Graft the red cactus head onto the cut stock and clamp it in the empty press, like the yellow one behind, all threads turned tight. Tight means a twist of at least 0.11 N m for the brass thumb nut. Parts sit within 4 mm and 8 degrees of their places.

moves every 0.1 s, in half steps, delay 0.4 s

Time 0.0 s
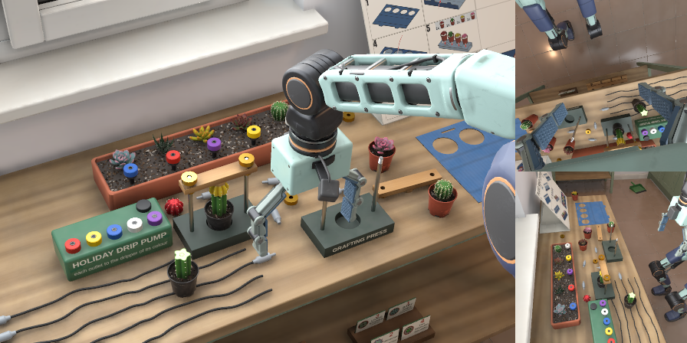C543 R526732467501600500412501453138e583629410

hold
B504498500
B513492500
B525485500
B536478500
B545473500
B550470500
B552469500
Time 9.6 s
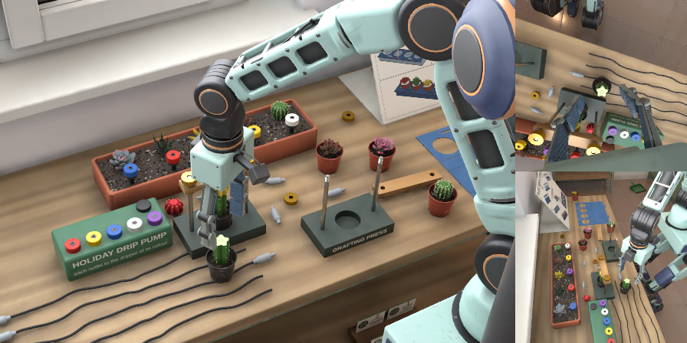C543 R494759499501600500447501415076e562639473

R500510500
R501524502
R501546502
R503562501
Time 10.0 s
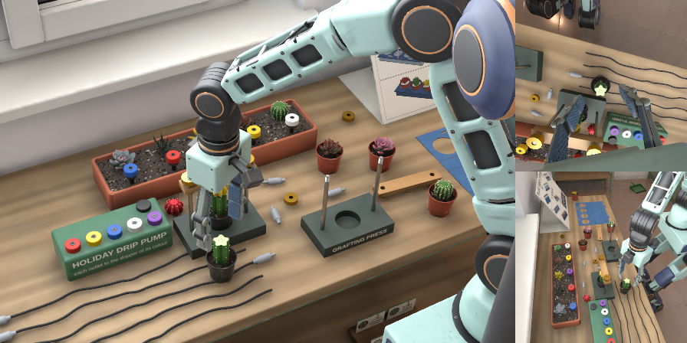C543 R493761499501600500444501417076e560640473

R500570500
R500566500
R500550500
R501530502
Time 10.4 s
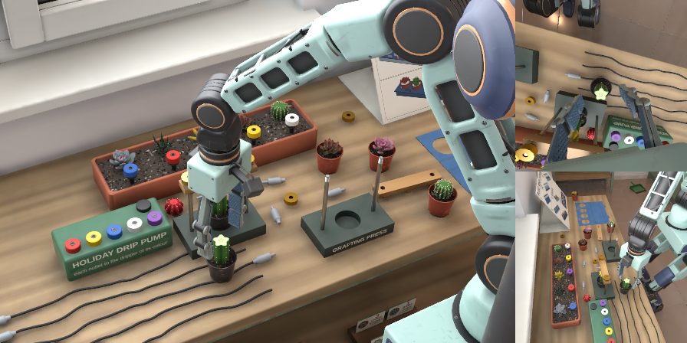C543 R493768499501600500444501417076e558642475

R500514500
R500504500
hold
R500500500501500502475
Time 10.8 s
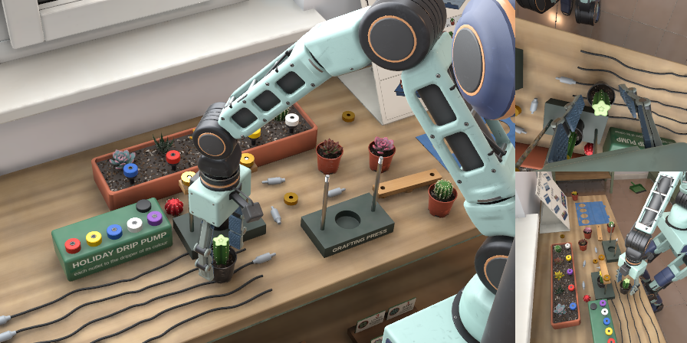C543 R494780499501600500444501417076e551647478

hold
hold
hold
hold
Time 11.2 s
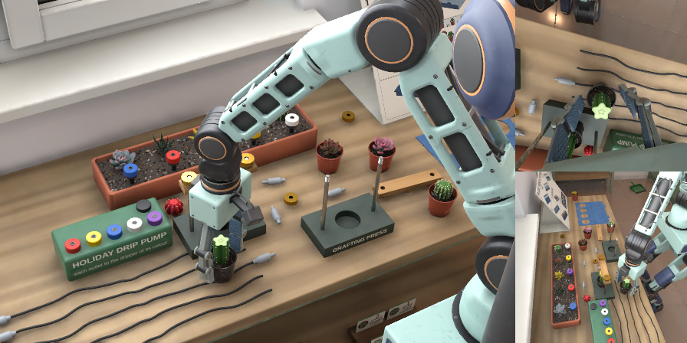C543 R494781499501600500444501417076e551648479

hold
hold
hold
R503490501500496500500
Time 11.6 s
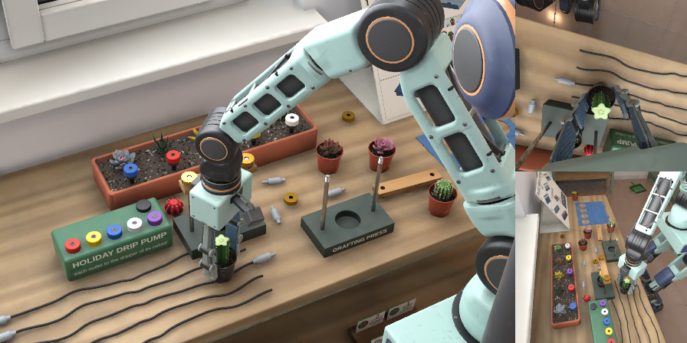C543 R494781499500600501444501417053e551648479

R507480501500492500500
R521470501500482500500
R538466503500474500500
R558468504500468500500
R576476504499464498500
R586484505499462498500
R591488507500462500500
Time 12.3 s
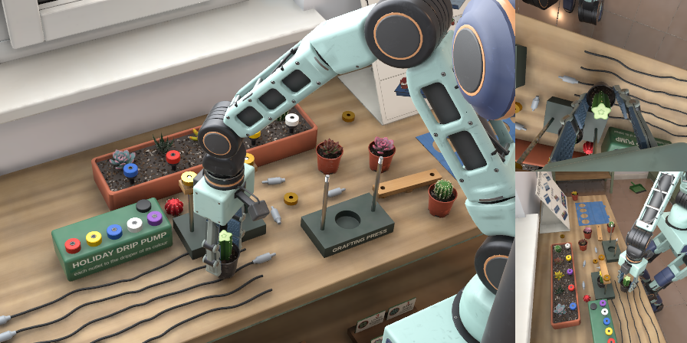C543 R496778499500600501451501413053e554645478

R596490507500462500500
R595492505502462499500
R594492508501462497500
R593490511501464497500
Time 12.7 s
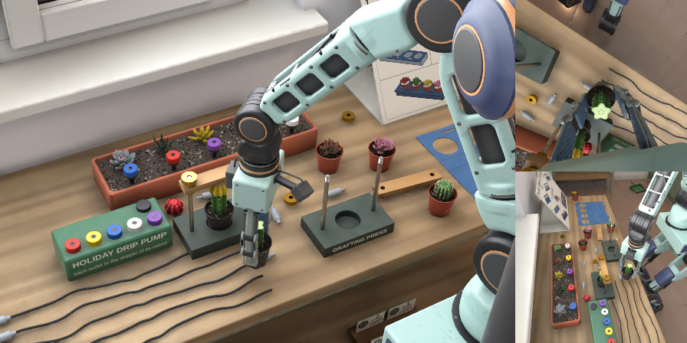C543 R511772500500600500475500403053e567638477

R594490517499462498500
R591492523499462498500
R583492534501464497500
R572490544501466497500
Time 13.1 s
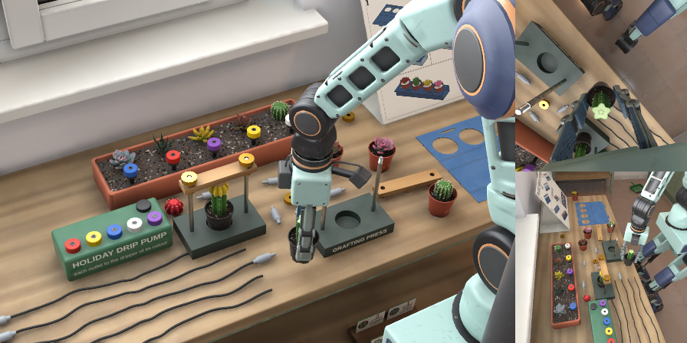C543 R531770502499600501503501400053e580633472

R545492562501474497500
R515496578502482499500
R487504581500490500500
R473508575
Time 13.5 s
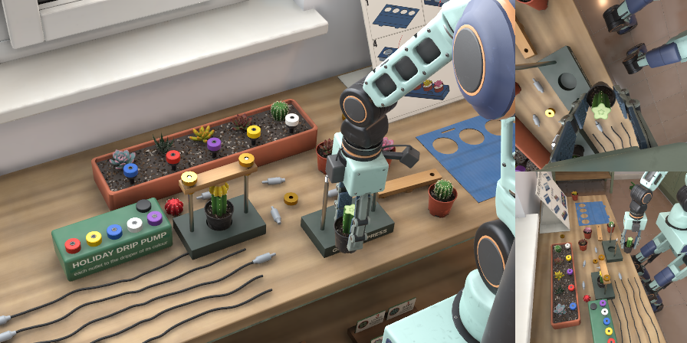C543 R551769507499600500530500405053e589630467

R475516551
R486518525502500499500
R496512509
hold
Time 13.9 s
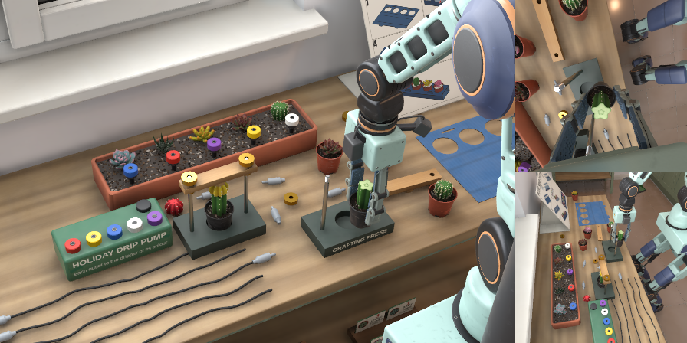C543 R555768522499600500544500410053e591632475

hold
hold
R496506493
R496516488
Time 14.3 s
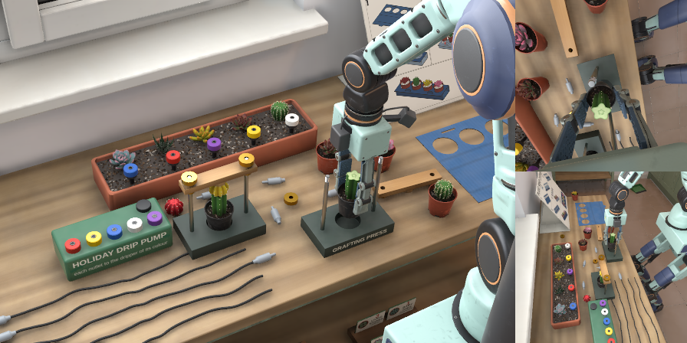C543 R552771529500600500544500410053e588635483

R497524490
R498528496
R499528498
R499522498
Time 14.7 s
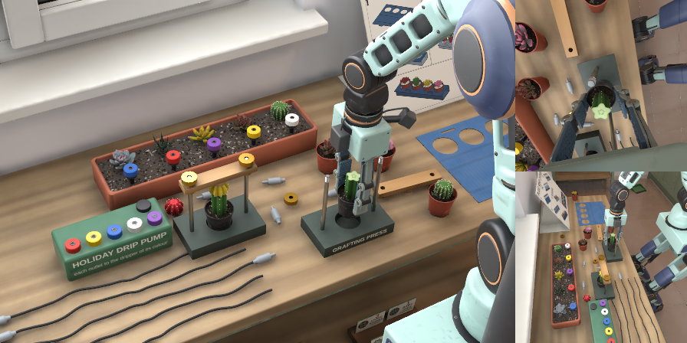C543 R551772529500600500544500410053e588635483

R501512497
R500502500
hold
hold
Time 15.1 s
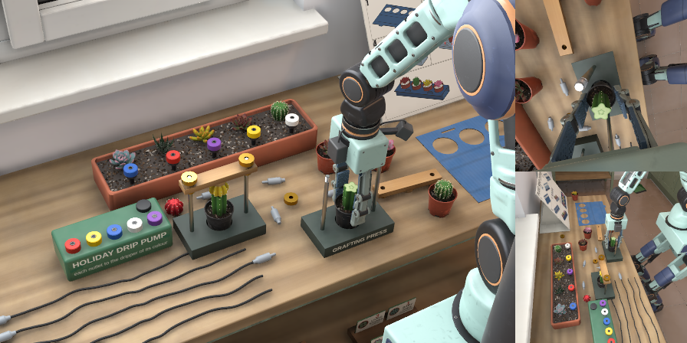C543 R551777527500600500544500410053e586637487

R500500500500500500515
hold
hold
hold
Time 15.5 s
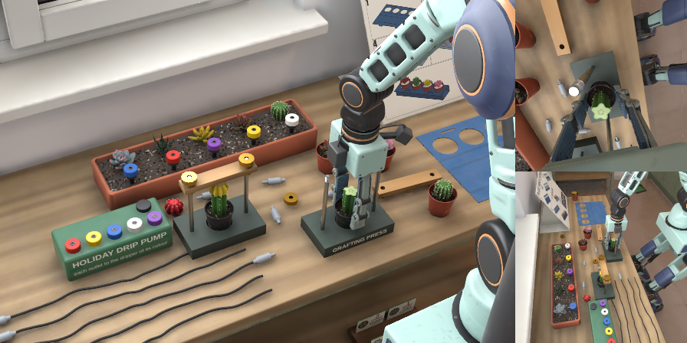C543 R551779527500600500544500410053e585638488

hold
hold
R500488500500498500500
R500472500500492500500
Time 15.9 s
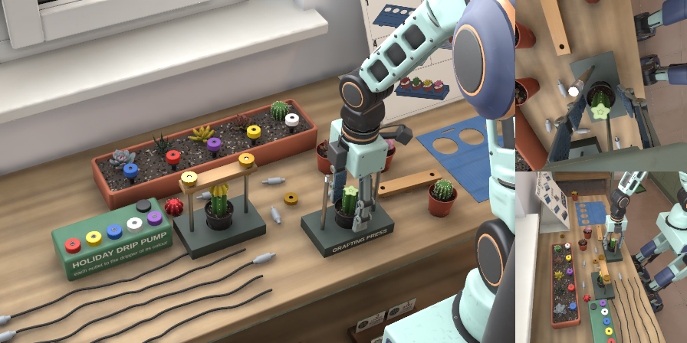C543 R551779527500600500544500410068e585638488

R500444500500486500500
R496422502500480500478
R484410508500474500500
R468414516500468500500
R444434531500466500500
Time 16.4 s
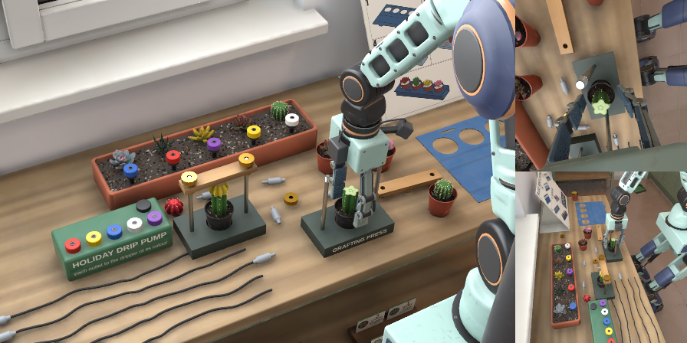C543 R551776527500600500546500411068e587637486

R423462542499466498500
R409488551499468498500
R406504553500472500500
R403510552501472502500
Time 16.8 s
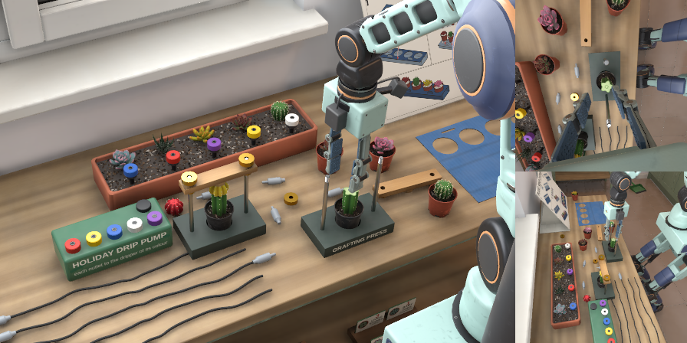C543 R546756530499600501564501423046e590632476

R403512552501472502500
R404512549501474502500
R405510547501474502500
R398510534501470502500
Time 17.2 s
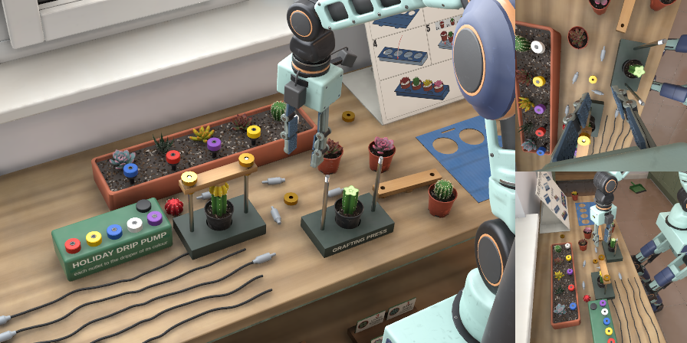C543 R527754540501600500580500440046e584638487

R396512515501470502500
R394512491501470502500
R399510469503470501500
R406514452504472503500
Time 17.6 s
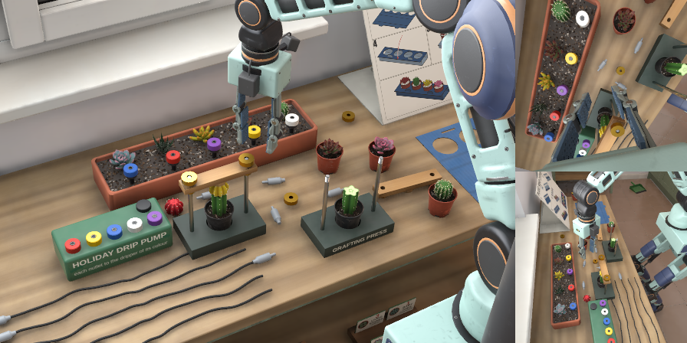C543 R509756550500600499589499455046e573650501

R413522444501474502500
R429540453501478502500
R448554464501486502500
R473548482501492502500
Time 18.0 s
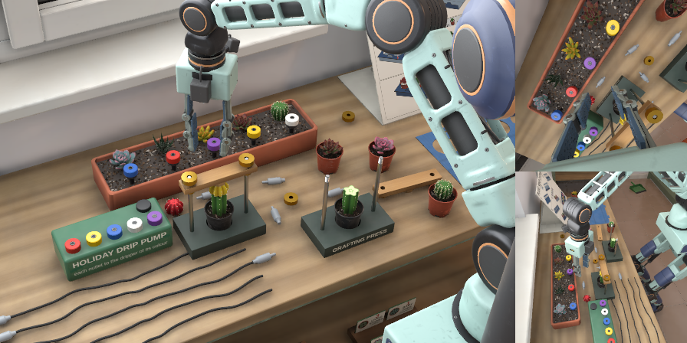C543 R484759547501600500598499479046e558663506

R490534494
R497516499
hold
R500500500
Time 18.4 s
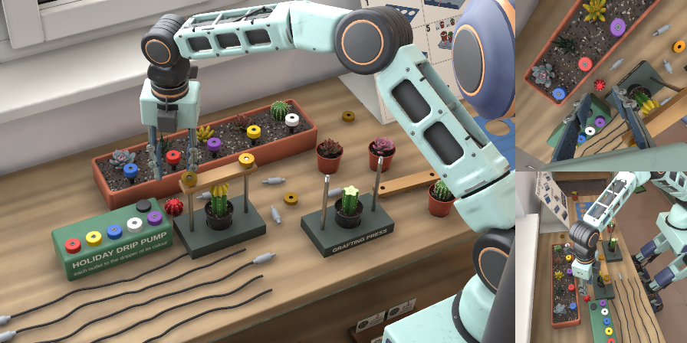C543 R470768538500600500600500493046e548670504

hold
hold
R501508502
R501518502
R502536504
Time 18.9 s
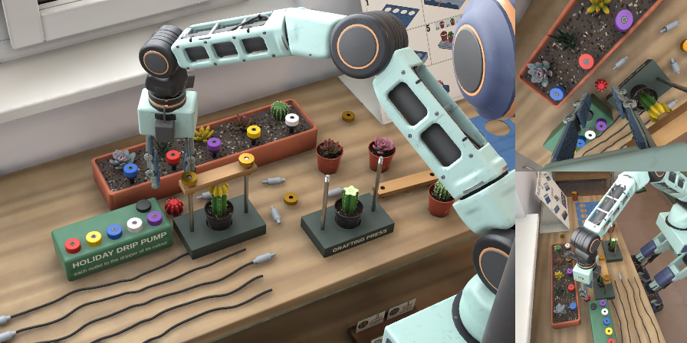C543 R469771538500600500600500494046e546672505

R502550504
R501558502
R501554502
R500540500
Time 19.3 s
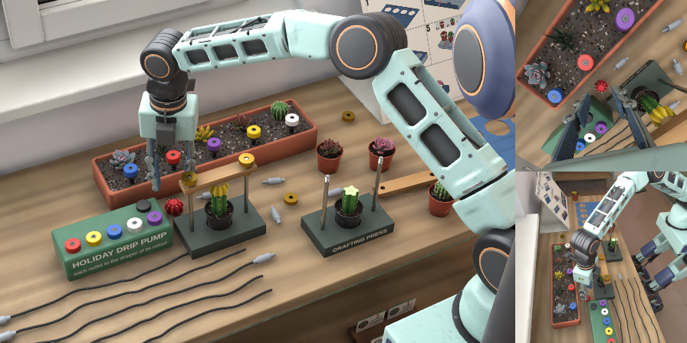C543 R469774538500600500600500494046e546673505

R500526500
hold
hold
hold
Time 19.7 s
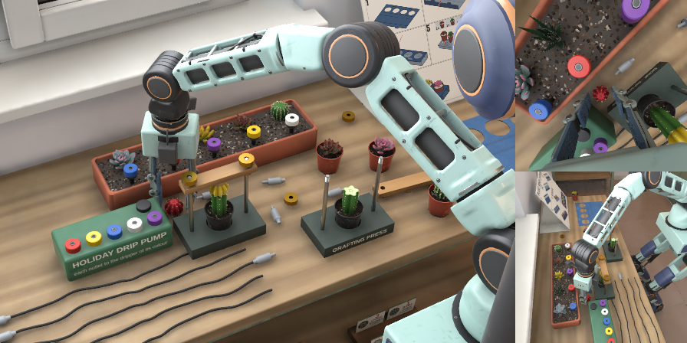C543 R470785538500600500600500494046e544678507

R500500500500500500486
hold
hold
hold
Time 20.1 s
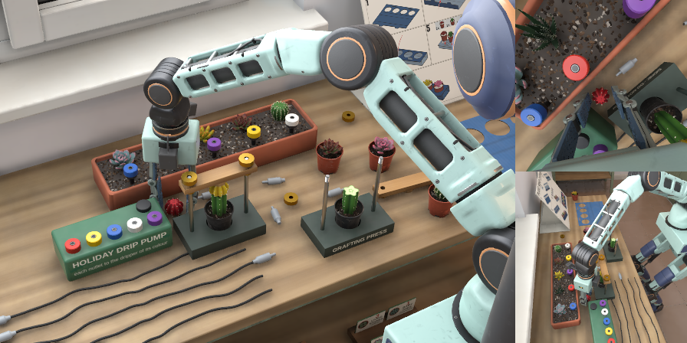C543 R470788538500600500600500494046e543680507

hold
hold
R500486500500504500500
R500470500500508500500
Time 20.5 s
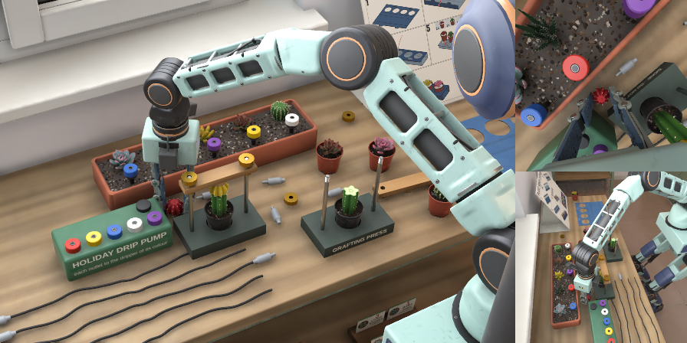C543 R470788538500600500600500494034e543680507

R500444500500516500500
R504422503500522500500
R514406509500530500500
R528408519498534501500
R550428535497536499500
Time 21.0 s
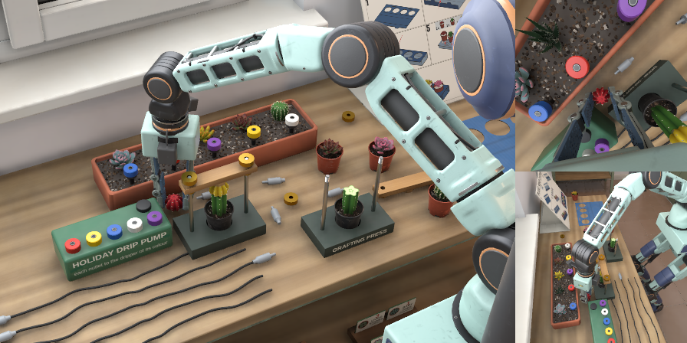C543 R470783538500600500600500490034e544678507

R569450548499536498500
R585472551499534498500
R593486549500534500500
R599492539500532500500
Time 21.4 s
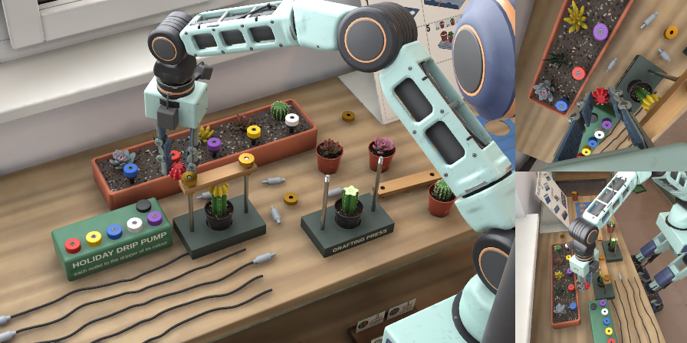C543 R474764541499600500595501468034e549668504

R605492525499532498500
R607490503499532498500
R606492488499532498500
R608490478500532500500
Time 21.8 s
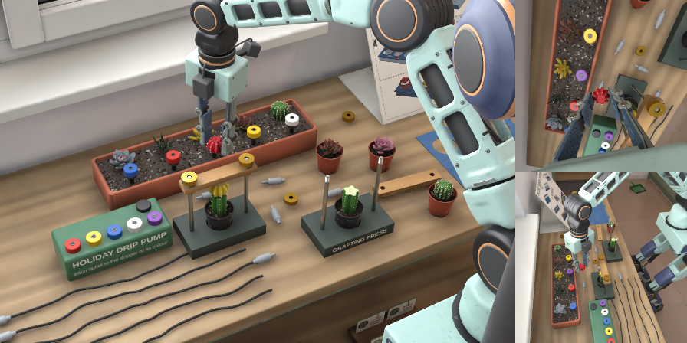C543 R492759552499600501583501444034e560660505

R605490473499530498500
R603490465499528498500
R598492459499526498500
R592494446499522498500
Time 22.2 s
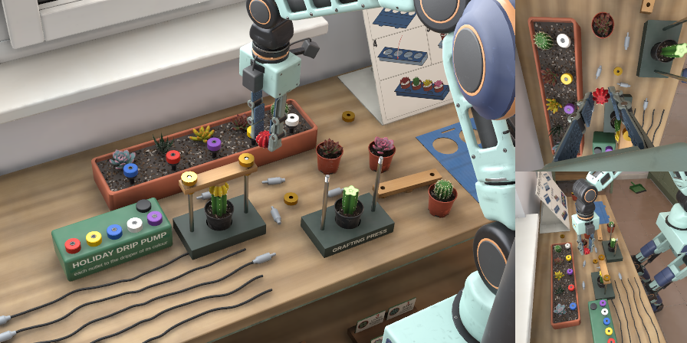C543 R516757552499600500567501426034e573649500

R579496435499516498500
R559502427499508498500
R542508429
R526516451
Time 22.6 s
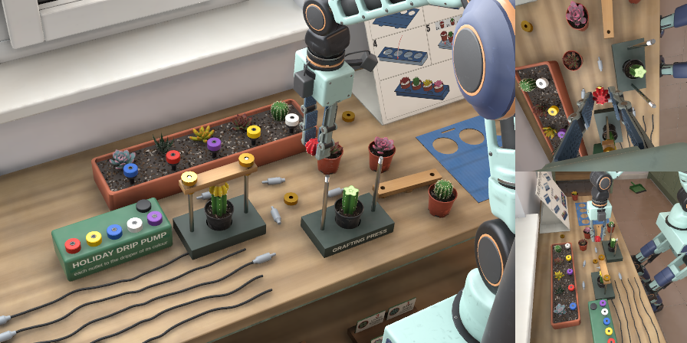C543 R538755544499600501550501413034e584638488

R512520476
R504514491
hold
hold
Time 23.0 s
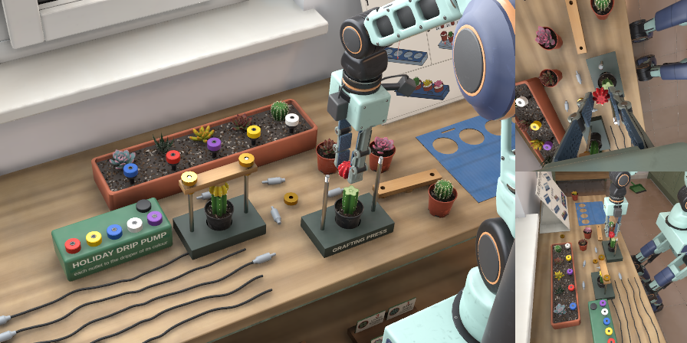C543 R550756529499600501545501411034e590631474

hold
R500510500
R500518500
R500520500
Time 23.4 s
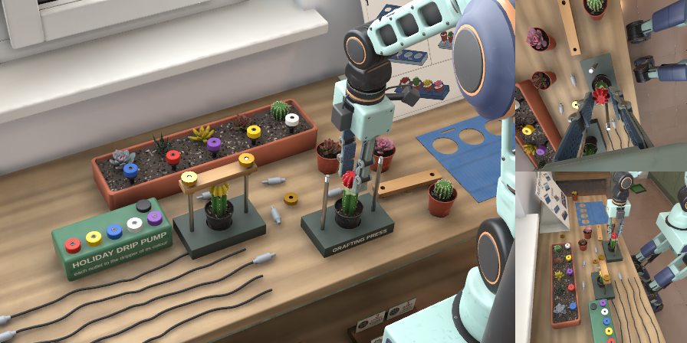C543 R551758527500600501545501411034e591631473

R500516500
R500510500
hold
hold
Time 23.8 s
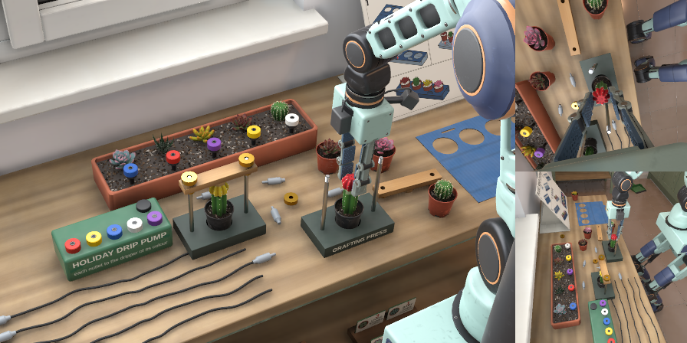C543 R551760527500600500545500411034e590632474

R500502500500500500516
hold
hold
hold
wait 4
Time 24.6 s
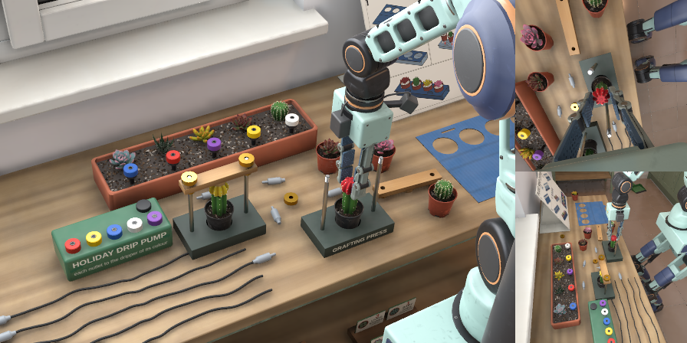C543 R551762527500600501545501411034e590632476

hold
hold
R501488502
R501472502500502500500
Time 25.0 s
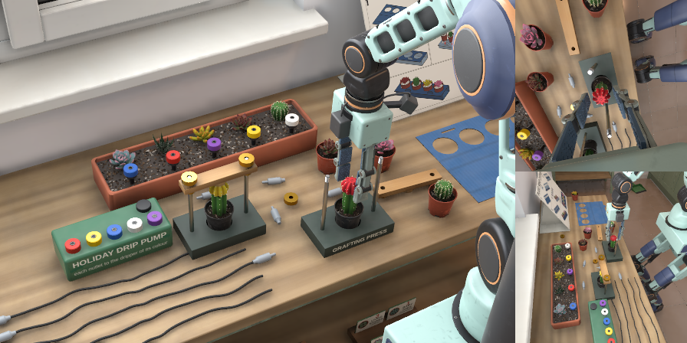C543 R551762527500600500545500411050e590632476

R499446503
R494426510500502500486
R487422527500502500500
R479436542498504501500
R476466559
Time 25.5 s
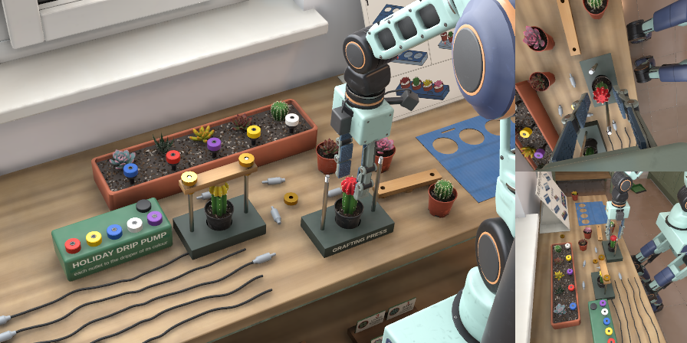C543 R551759528500600501545501411050e590631474

R484498569499502498500
R511528566500504500500
R542546555
R568556541503504501500
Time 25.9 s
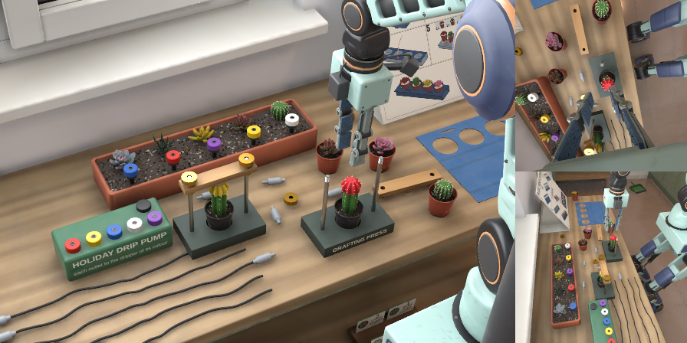C543 R548744533499600501543501410036e591630469

R578562530502504499500
R584564524
R585562521500502500500
R583562521500504500500
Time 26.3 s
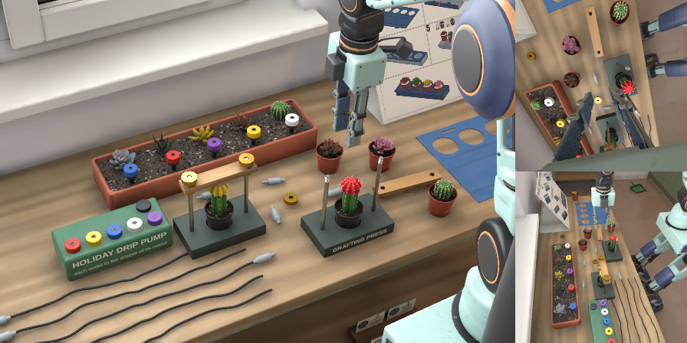C543 R550748546500600500541500409036e590634481

R578562521502504499500
R563558517
R547550512502502499500
R528538506
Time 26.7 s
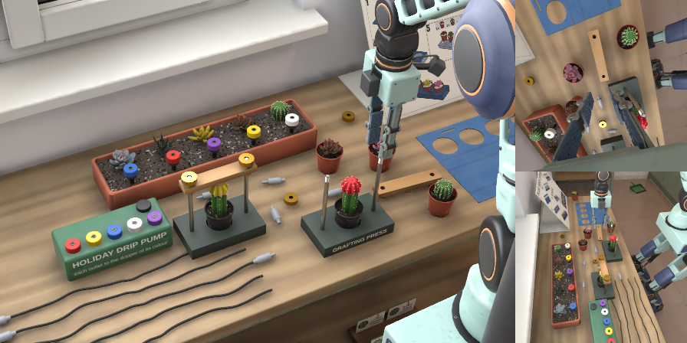C543 R568761552500600500539500408036e595637488

R514528502
R505516502
hold
hold
